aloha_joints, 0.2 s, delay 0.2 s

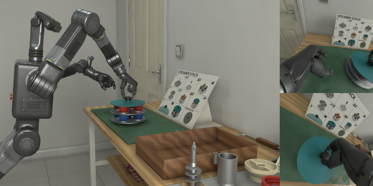R joints 153 -5 -144 99 122 -42 85, 497 -6 144, -14 3 -99, 97 -21 -14, 15, tips 16 26 124, 16 67 125, 7 45 63, -10 42 56, -22 41 51. L joints 40 75 -21 131 67 -57 84, 465 236 161, 21 -66 -72, -95 -31 0, 33, tips 15 -14 124, 15 -80 125, 7 -43 74, -10 -40 66, -22 -39 59. Torso joints 213. Base. Camera -44 -1500 443, 37 91 -17, 93 -38 0
[0.692, 1.312, -0.363, 2.281, 1.163, -0.993, 1.460, 0.35, 0.015, -0.014, 0.124, 0.015, -0.080, 0.125, 0.007, -0.043, 0.074, -0.010, -0.040, 0.066, -0.022, -0.039, 0.059, 2.664, -0.092, -2.515, 1.729, 2.126, -0.730, 1.486, 0.16, 0.016, 0.026, 0.124, 0.016, 0.067, 0.125, 0.007, 0.045, 0.063, -0.010, 0.042, 0.056, -0.022, 0.041, 0.051, 0.213, 0.000, 0.000, 0.000]

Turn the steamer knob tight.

[0.690, 1.312, -0.363, 2.281, 1.162, -0.992, 1.460, 0.35, 0.015, -0.014, 0.124, 0.015, -0.081, 0.125, 0.007, -0.043, 0.074, -0.010, -0.040, 0.066, -0.021, -0.039, 0.059, 2.413, -0.094, -2.276, 1.440, 2.097, -1.431, 2.308, 0.00, 0.017, 0.044, 0.119, 0.018, 0.051, 0.120, 0.007, 0.045, 0.063, -0.011, 0.042, 0.056, -0.021, 0.041, 0.051, 0.213, 0.000, 0.000, 0.000]
